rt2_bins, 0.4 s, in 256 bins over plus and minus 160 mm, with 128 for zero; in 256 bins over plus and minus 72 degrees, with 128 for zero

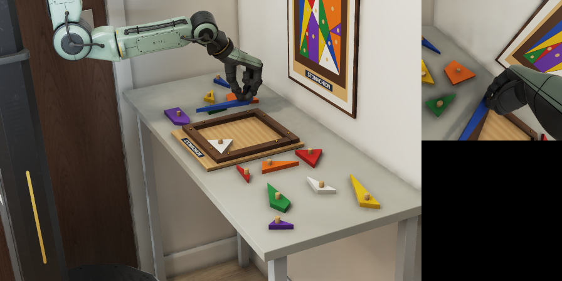R 527 -93 77, 1 2 -100, 100 2 1, 1, tips 20 47 148, 30 68 150, 8 65 149, -13 51 68. Base. Camera -394 -1739 834, 40 81 -43, 88 -47 -6

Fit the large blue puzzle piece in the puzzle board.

0 109 96 127 129 128 126 255 128 128 128 128 128 128 128 128 128 128 128 128 128 128 128
